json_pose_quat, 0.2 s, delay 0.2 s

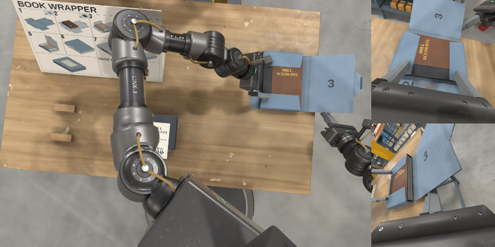R 558 -85 17, 44 65 -63, 49 -75 -44, 0. L 531 142 43, 35 -62 -70, -87 -50 0, 110. Base. Camera 169 208 1270, 6 5 -100, 60 -80 0
{"right": {"position": [0.558, -0.085, 0.017], "rotation": [0.307, -0.885, -0.170, -0.305], "gripper": 0.000}, "left": {"position": [0.531, 0.142, 0.043], "rotation": [0.194, 0.798, -0.463, 0.333], "gripper": 0.110}, "base": [0.000, 0.000, 0.000]}

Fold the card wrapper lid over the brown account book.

{"right": {"position": [0.546, -0.065, 0.069], "rotation": [0.360, -0.890, -0.157, -0.230]}, "left": {"position": [0.532, 0.142, 0.041], "rotation": [0.194, 0.798, -0.465, 0.331]}}
